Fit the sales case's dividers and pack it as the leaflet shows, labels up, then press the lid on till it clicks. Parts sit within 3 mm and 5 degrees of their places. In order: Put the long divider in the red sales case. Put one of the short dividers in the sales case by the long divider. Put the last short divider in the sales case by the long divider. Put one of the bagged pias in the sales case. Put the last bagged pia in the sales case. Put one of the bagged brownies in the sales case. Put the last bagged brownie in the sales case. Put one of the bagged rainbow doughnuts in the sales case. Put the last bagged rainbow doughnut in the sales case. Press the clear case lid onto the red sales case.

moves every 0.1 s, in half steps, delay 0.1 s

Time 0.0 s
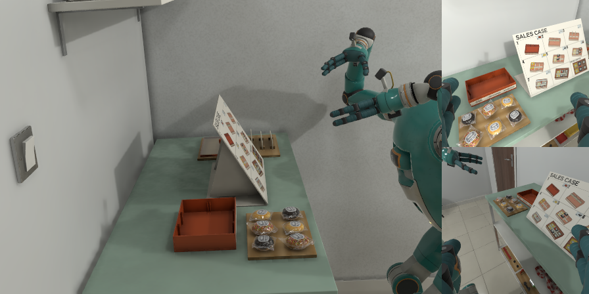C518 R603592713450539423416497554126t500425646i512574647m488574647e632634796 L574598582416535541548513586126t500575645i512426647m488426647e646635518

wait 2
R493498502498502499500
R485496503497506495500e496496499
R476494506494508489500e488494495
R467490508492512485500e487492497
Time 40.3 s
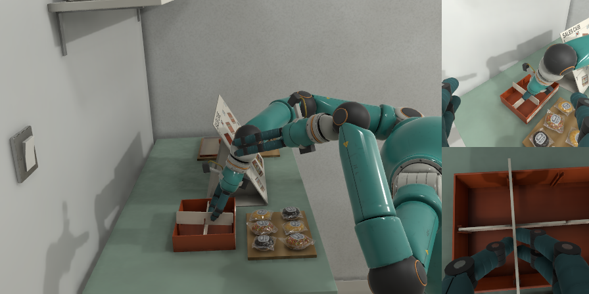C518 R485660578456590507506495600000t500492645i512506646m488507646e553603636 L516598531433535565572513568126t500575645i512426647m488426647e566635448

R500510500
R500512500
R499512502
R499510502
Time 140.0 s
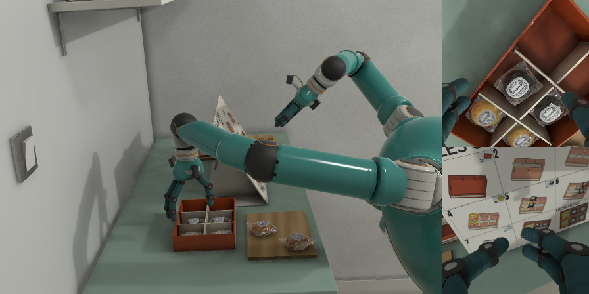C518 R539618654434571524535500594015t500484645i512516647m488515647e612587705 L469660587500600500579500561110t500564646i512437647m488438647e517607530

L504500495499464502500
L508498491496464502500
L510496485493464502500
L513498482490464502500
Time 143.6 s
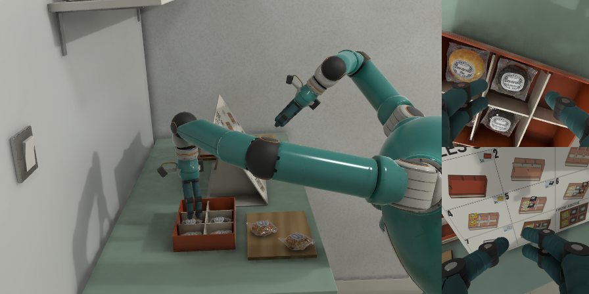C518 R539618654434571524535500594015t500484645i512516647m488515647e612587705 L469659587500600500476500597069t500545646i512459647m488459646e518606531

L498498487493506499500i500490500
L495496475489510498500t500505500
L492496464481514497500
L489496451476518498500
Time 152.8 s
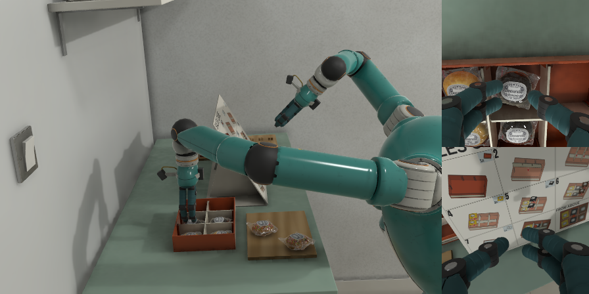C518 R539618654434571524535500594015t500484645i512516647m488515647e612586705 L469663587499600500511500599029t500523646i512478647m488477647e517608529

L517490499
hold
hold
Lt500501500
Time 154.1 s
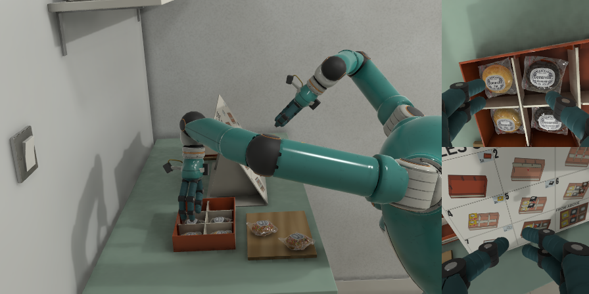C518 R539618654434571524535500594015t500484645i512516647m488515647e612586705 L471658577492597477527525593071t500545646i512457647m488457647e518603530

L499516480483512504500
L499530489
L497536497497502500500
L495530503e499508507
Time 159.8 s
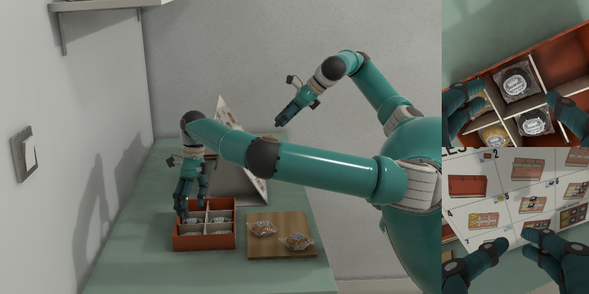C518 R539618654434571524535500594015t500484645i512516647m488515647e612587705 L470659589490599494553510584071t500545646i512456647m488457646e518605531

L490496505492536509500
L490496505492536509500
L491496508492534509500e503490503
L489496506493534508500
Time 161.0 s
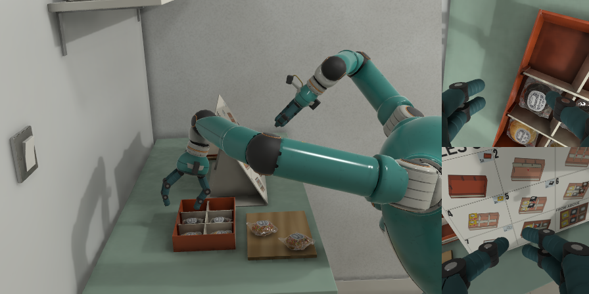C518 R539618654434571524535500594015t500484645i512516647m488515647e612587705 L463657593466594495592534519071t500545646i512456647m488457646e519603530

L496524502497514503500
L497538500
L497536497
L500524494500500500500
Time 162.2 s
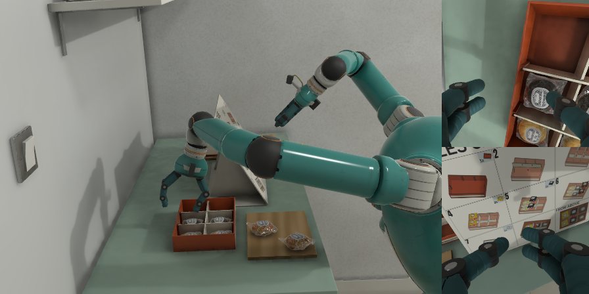C518 R539618654434571524535500594015t500484645i512516647m488515647e612587705 L463657590471596498595529507072t500545646i512456647m488457646e518604527

L520506489502502467500
L518506489502500473500
L512504492501500480500
L507504495500500487500
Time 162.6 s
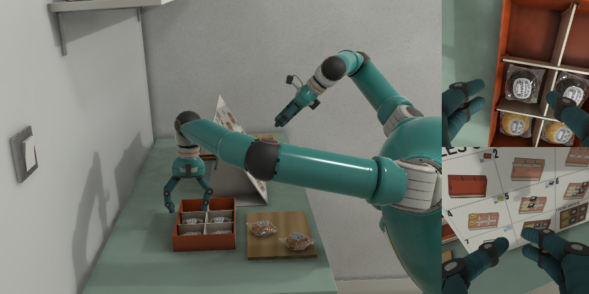C518 R539618654434571524535500594015t500484645i512516647m488515647e612587705 L468659588494600500600506507072t500545646i512456647m488456646e518606530

L504502498
hold
hold
hold
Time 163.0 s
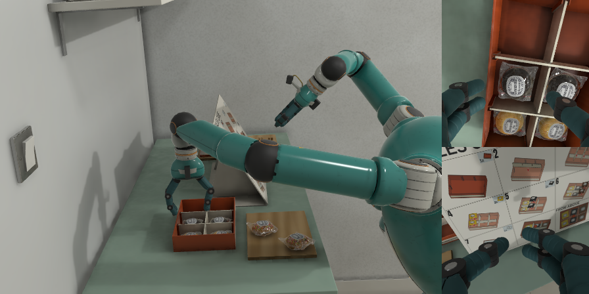C518 R539618654434571524535500594015t500484645i512516647m488515647e612587705 L469659587500600500600500507072t500545646i512456647m488456646e518607531

L500500500500496500500t500492500i500508500m500509500
L500500500500490500500t500488500i500512500m500512500
L500502500500484500500t500488500i500512500m500512500
L500502500500478500500t500488500i500512500m500512500
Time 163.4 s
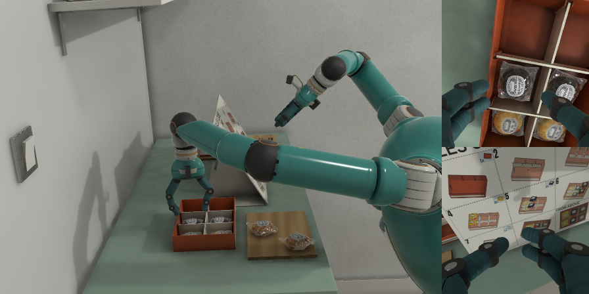C518 R539618654434571524535500594015t500484645i512516647m488515647e612587705 L469659587500600500599500512056t500537646i512464647m488464647e518607531

L500502500500470497500t500488500i500512500m500512500
L500502500501466498500t500487500i500512500m500512500
L500502500500464500500t500496499i500503499m500502499
L500502500500464500500t500485495i500511497m500511497
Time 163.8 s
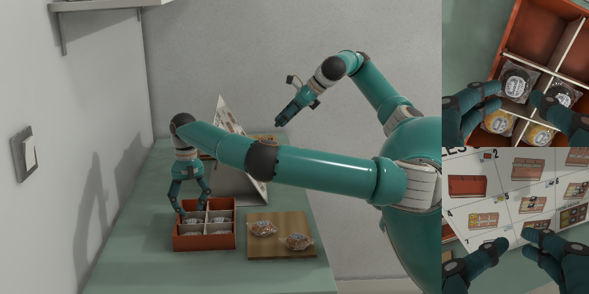C518 R539618654434571524535500594015t500484645i512516647m488515647e612587705 L469660587500600501594500534029t500523646i512477647m488477647e518607531

L500500500500464500500t500497500i500503500m500502500e502492501
L500502500500464500500t500486496i500510498m500510498
L500500500500464500500t500502502i500500501m500499501
L500502500500464500500t500495499i500505499m500504499
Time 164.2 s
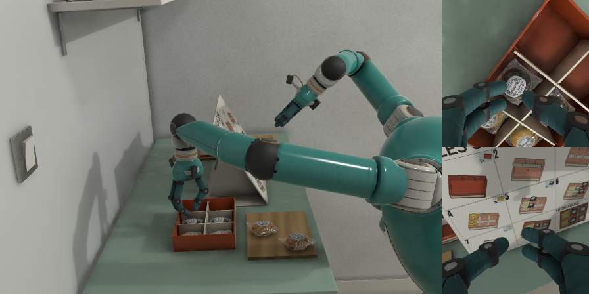C518 R539618654434571524535500594015t500484645i512516647m488515647e612587705 L469660587500600500581500558013t500514643i512484645m488484645e518606531

L502500501500464500500t500506503i500498502m500498502
L502502501501464498500
L500502500501464498500i500498501
L498502499500464500500t500502500i500499500
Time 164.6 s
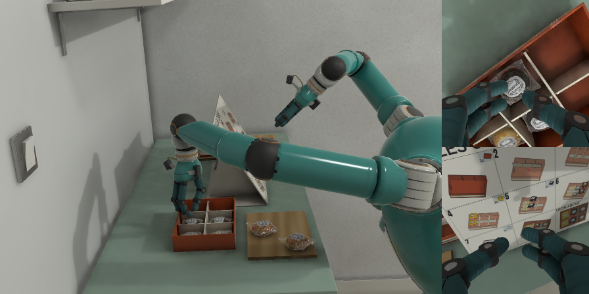C518 R539618654434571524535500594015t500484645i512516647m488515647e612587705 L469660587500600500563500578017t500517646i512483647m488482647e518606531

L500500500500464500500
L502500501500464500500
L500502500500468500500
L500502500498474499500
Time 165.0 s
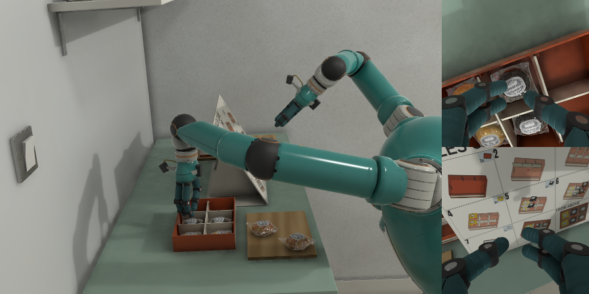C518 R539618654434571524535500594015t500484645i512516647m488515647e612587705 L469661588500600500539500592019t500518645i512483647m488482647e518606531

L500502500498480499500
L502502501500488500500
L500510500
L498518499
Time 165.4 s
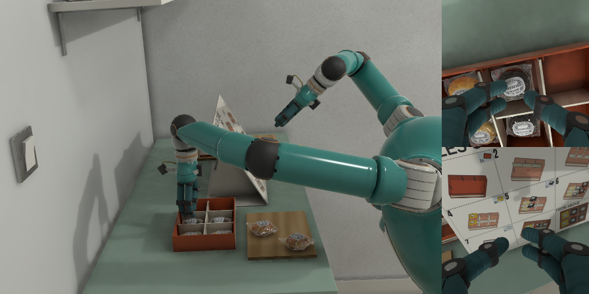C518 R539618654434571524535500594015t500484645i512516647m488515647e612587705 L469661588500600500528500596019t500518645i512483647m488482647e518606531

L498522499
L500520500
L500516500
L500512500
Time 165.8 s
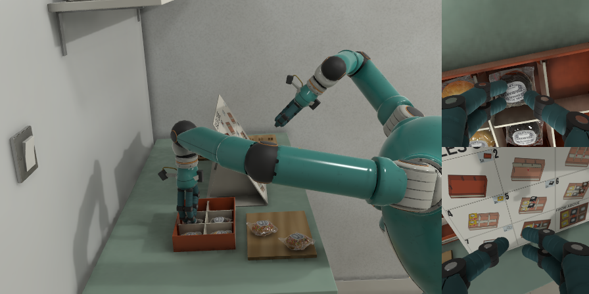C518 R539618654434571524535500594015t500484645i512516647m488515647e612587705 L469665587500600500528500596019t500518645i512483647m488482647e517608531

L500508500500506500500
L499504502500512500500
L499500502500514500500
L499500502500514500500
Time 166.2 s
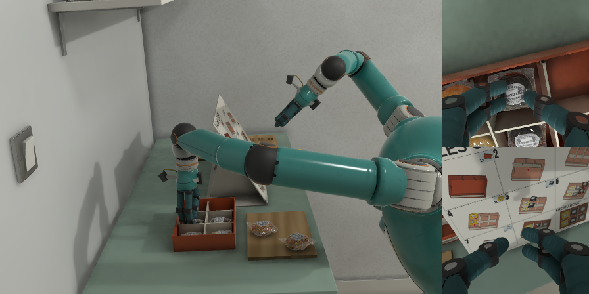C518 R539618654434571524535500594015t500484645i512516647m488515647e612587705 L469667588500600500533500594019t500518645i512483647m488482647e517609531

L499500502500510500500
Lt500504500i500496500m500497499
L500492500t500505500i500495500m500496499
L501484498t500505500
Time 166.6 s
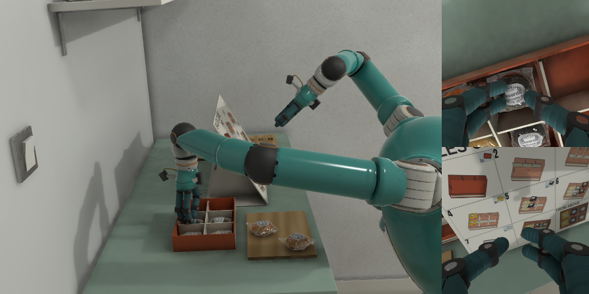C518 R539618654434571524535500594015t500484645i512516647m488515647e612587705 L469666588500600500538500592021t500520645i512481646m488481646e517609531

L505478497
L511476496t500500501i500500501
L517480493t500499500i500501500m500500501
L519486493
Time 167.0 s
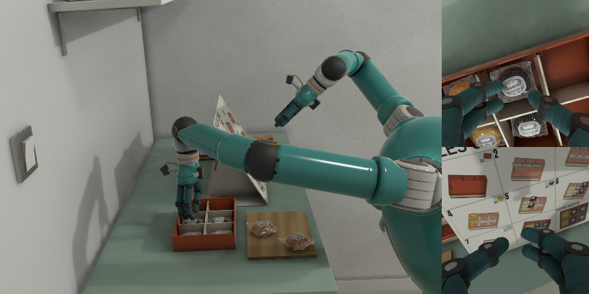C518 R539618654434571524535500594015t500484645i512516647m488515647e612587705 L470662587500600500538500592028t500523646i512478647m488478646e518607530

L512492495
Lm500501500
hold
hold
L493506502t500498499i500502499m500502499
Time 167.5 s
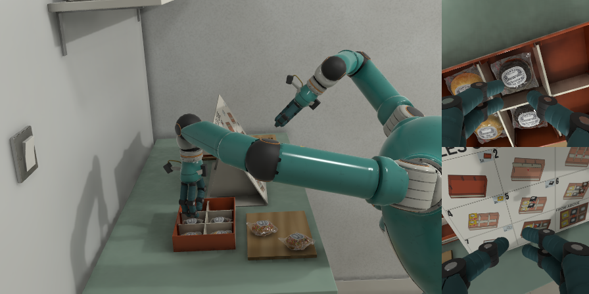C518 R539618654434571524535500594015t500484645i512516647m488515647e612587705 L473660586500600500538500592026t500522645i512479647m488479647e518605527

L485514505t500489496i500509497m500509497
L483518507t500498499i500502499m500502499
L485518505t500489497i500509498m500509498
L492518503t500503503i500499502m500499502
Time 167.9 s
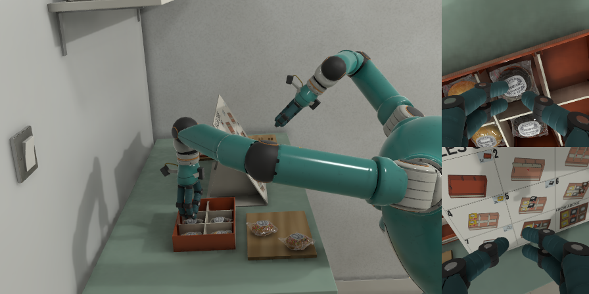C518 R539618654434571524535500594015t500484645i512516647m488515647e612587705 L470663587500600500538500592016t500516643i512484645m488484645e517607530

L496516502t500495499i500504499m500504499
L500512500t500505503i500496502m500497502
L500510500502502501500
L497506500502510501500
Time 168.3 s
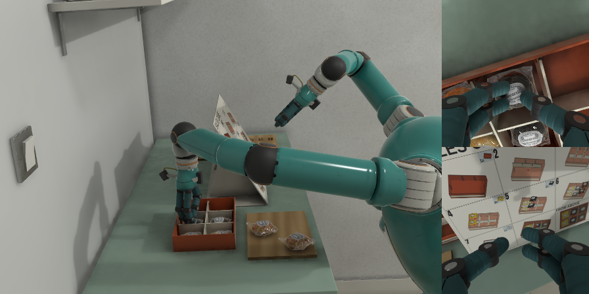C518 R539618654434571524535500594015t500484645i512516647m488515647e612587705 L469666588500600500539500592013t500515644i512485646m488485646e517609531

L497502500500518500500m500498501
L499502502500520500500t500502500m500498500
L499502502500520500500m500497500
L499502502500512500500
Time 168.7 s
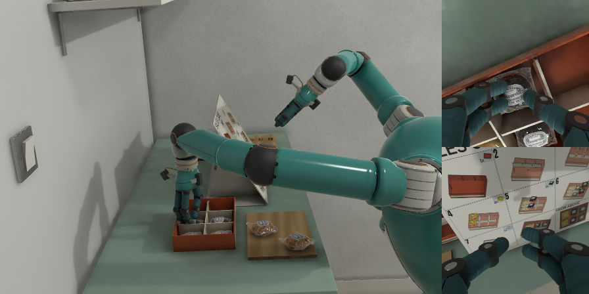C518 R539618654434571524535500594015t500484645i512516647m488515647e612587705 L469667588500600500550500587018t500518646i512483647m488484646e517610531

L500500500500504500500t500505500i500496500m500494501
L500492500t500506500i500495500m500494501
L501484498t500506500i500494500m500494500e502486501
L505478497t500503500i500497500m500496500e504482495
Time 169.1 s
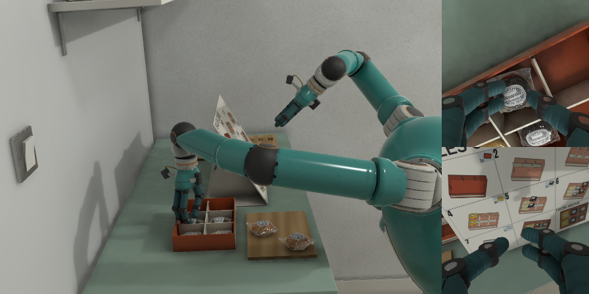C518 R539618654434571524535500594015t500484645i512516647m488515647e612587705 L469666588500600500553500585026t500523645i512480647m488479647e517609531

L511476494t500499500i500499500m500501500e502482489
L515482489i500501500
L516484490
L511494494t500499500
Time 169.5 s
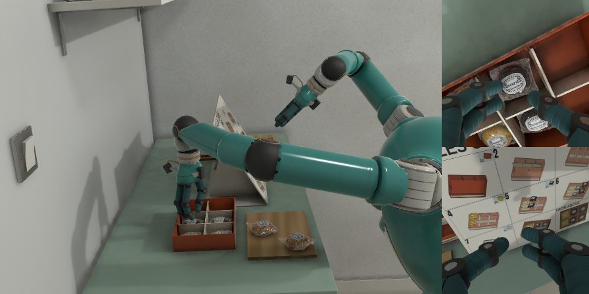C518 R539618654434571524535500594015t500484645i512516647m488515647e612587705 L471661586500600500553500585028t500523645i512478647m488478647e518606528

L504498498i500501500
hold
hold
L501488498
L503478497500498500500t500504500i500496500m500496500
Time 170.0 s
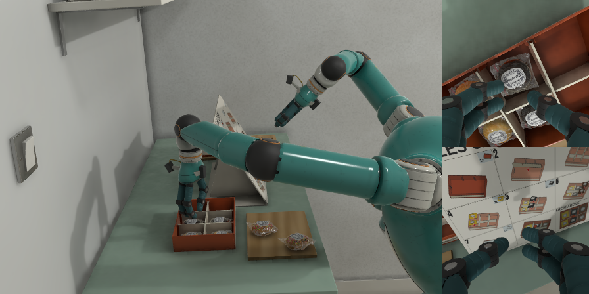C518 R539618654434571524535500594015t500484645i512516647m488515647e612587705 L472660586500600500553500585026t500522645i512479646m488479647e518605526

L510478495500488500500t500513500i500487500m500487500
L518486492498478499500t500520500i500479500m500480500
L526492488500472500500t500517500
L530498484500466500500i500489500
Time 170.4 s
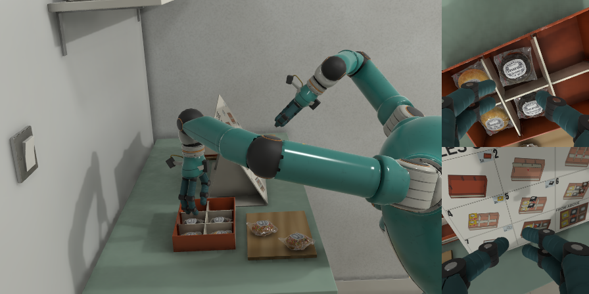C518 R539618654434571524535500594015t500484645i512516647m488515647e612587705 L475656584500600500543500590054t500536646i512465647m488465647e518603525

L531500482501464498500
L533500483500464497500
L533500483500464497500
L533500483500464500500
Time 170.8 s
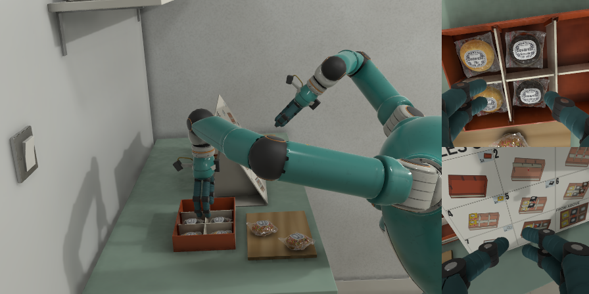C518 R539618654434571524535500594015t500484645i512516647m488515647e612587705 L482656581500600500518500598067t500543645i512458647m488459647e519601517

L533500483500464500500
L532500485500464500500
L530500484500464497500
L530500484500464497500e511486475
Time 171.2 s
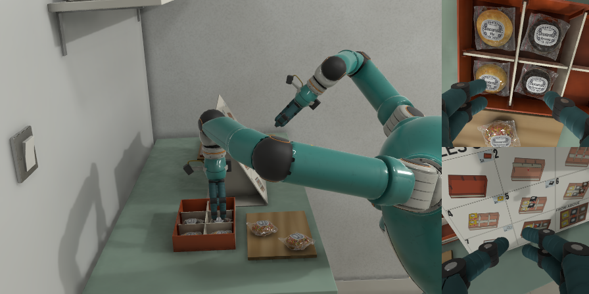C518 R539618654434571524535500594015t500484645i512516647m488515647e612587705 L489656577499600500491500600067t500543645i512458647m488459647e521599510

L533500483500464500500
L533498483500464500500
L532498485500464497500
L532500485500464497500
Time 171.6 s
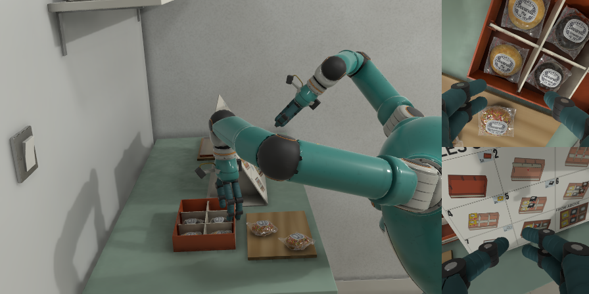C518 R539618654434571524535500594015t500484645i512516647m488515647e612587705 L495656574500600500464500593067t500543645i512458647m488459647e523597505

L533500483500464500500
L531500482500464500500
L530500484500464497500
L532500485500464497500
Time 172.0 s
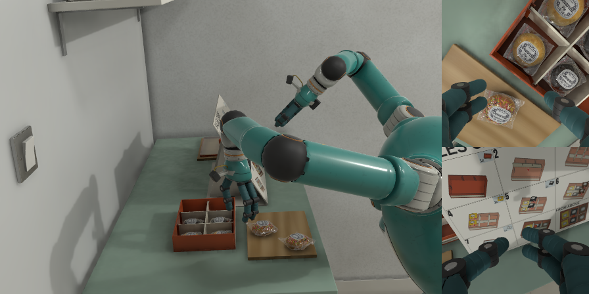C518 R539618654434571524535500594015t500484645i512516647m488515647e612587705 L502656570500600500440500580067t500543645i512458647m488459647e525596499

L532500485500464500500
L531500482500464500500
L531500482498464499500
L533498483498464499500e514486481
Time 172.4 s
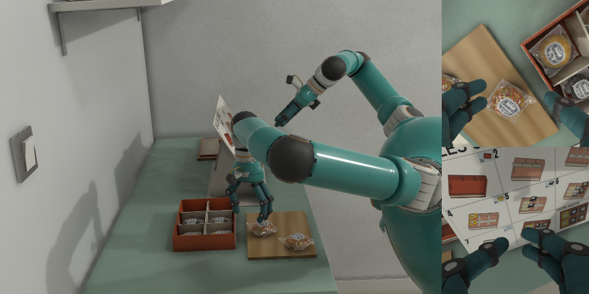C518 R539618654434571524535500594015t500484645i512516647m488515647e612587705 L509655566500600500421500561067t500543645i512458647m488459647e528594495

L532498485500464500500
L532500485501462498500
L533502483500464497500
L531498482500464500500
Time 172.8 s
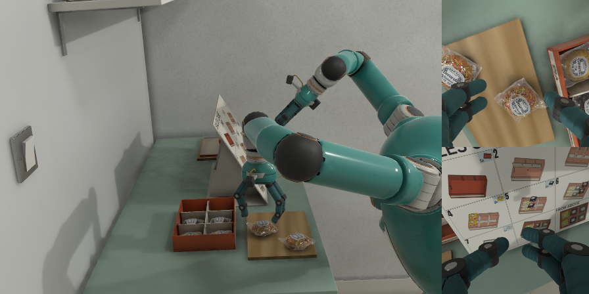C518 R539618654434571524535500594015t500484645i512516647m488515647e612586705 L516655563500600500407500537067t500543645i512458647m488459647e531592490

L530498484500464500500
L532500485500464500500
L532500485500464497500
L533500483500464497500
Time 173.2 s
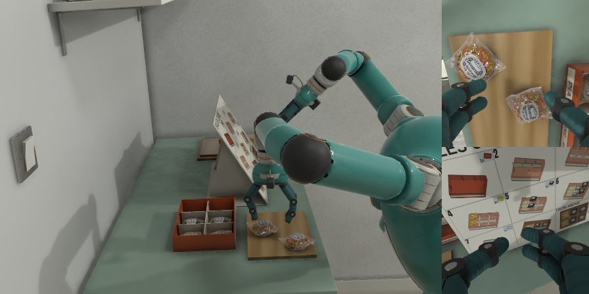C518 R539618654434571524535500594015t500484645i512516647m488515647e612586705 L523655559500600500401500511067t500543645i512458647m488459647e533592486

L533500483500464500500
L533500483500464500500
L532500485498464499500e516490485
L530498484498464499500
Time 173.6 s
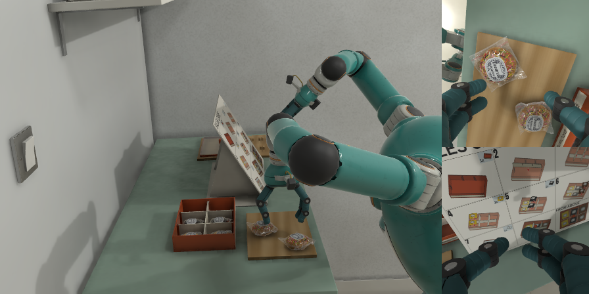C518 R539618654434571524535500594015t500484645i512516647m488515647e612586705 L530655556500600500401500484067t500543645i512458647m488459647e536591482

L527498487500468500500
L523500488501474498500
L515500492501482498500
L510500495500488500500
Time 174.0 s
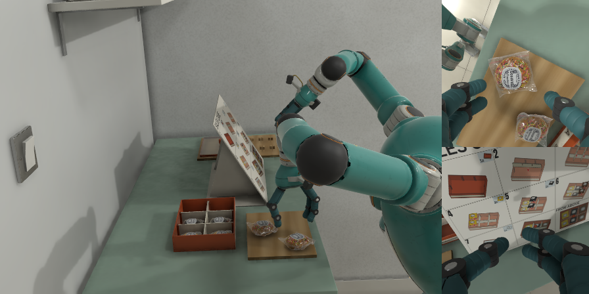C518 R539618654434571524535500594015t500484645i512516647m488515647e612587705 L535655553500600500407500462067t500543645i512458647m488459647e539590479

L505500497
hold
hold
hold
L501510498
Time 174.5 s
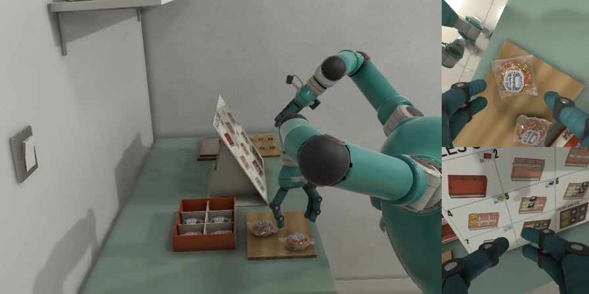C518 R539618654434571524535500594015t500484645i512516647m488515647e612587705 L536655552500600500409500459067t500543645i512458647m488459647e540590478

L503520497498498499500
L502532494
L502542494500498500500
L502544494
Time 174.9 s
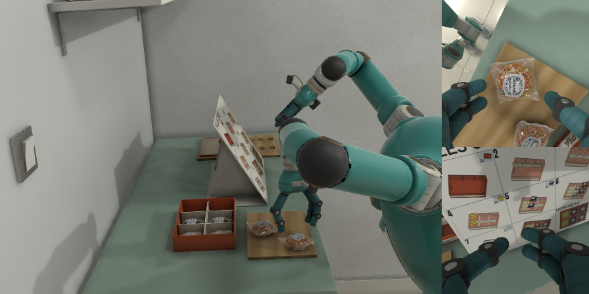C518 R539618654434571524535500594015t500484645i512516647m488515647e612587705 L537659552500600499409500458067t500543645i512458647m488459647e539592478

L501540496500498500500
L500532500
L500524500
L500512500
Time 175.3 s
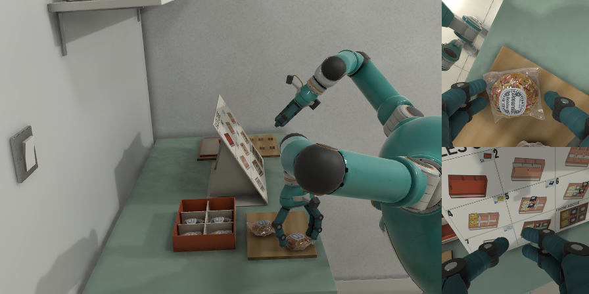C518 R539618654434571524535500594015t500484645i512516647m488515647e612587705 L537667551500600499410500457067t500543645i512458647m488459647e538595478

hold
hold
Lt500496500i500504500m500504500
Lt500488500i500512500m500512500
Lt500488500
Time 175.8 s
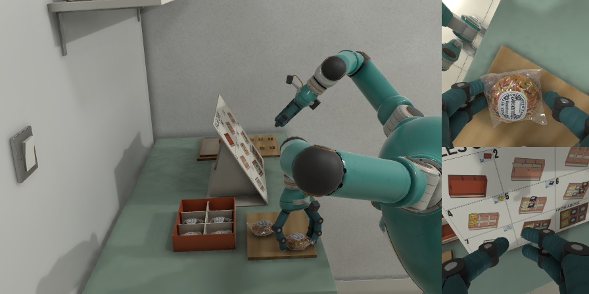C518 R539618654434571524535500594015t500484645i512516647m488515647e612587705 L537669551500600499410500457064t500541645i512460647m488460647e537595478

Lt500499500i500501500m500501500
Lt500497499i500503499m500502499
Lt500497499i500503499m500502499
hold
Lm500503500
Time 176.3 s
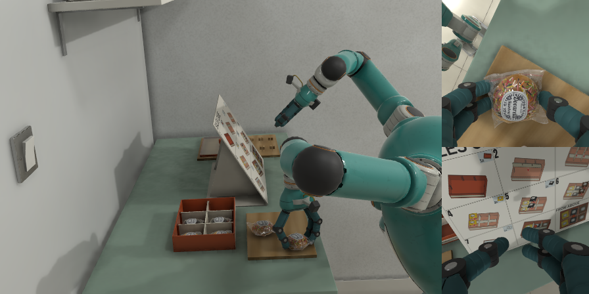C518 R539618654434571524535500594015t500484645i512516647m488515647e612587705 L537669551500600499410500457050t500534645i512467646m488467646e537595478

hold
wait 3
L500490500
L500476500
L500466500e511484494
